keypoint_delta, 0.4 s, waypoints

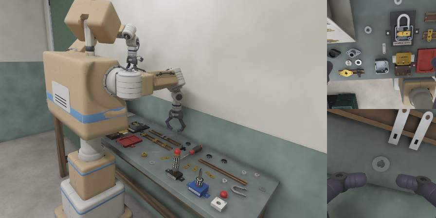R 112 525 1153, 3 100 6, -87 0 49, 34, tips 0 -25 130, 0 25 130. L -195 242 1311, 0 100 0, 71 0 -70, 126, tips 0 75 146, 0 -74 147. Base. Camera 569, 2 32 95, 100 -7 0

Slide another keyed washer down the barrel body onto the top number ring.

R501546508502500488504500507t500501500i500500500 L500500500 B500500500
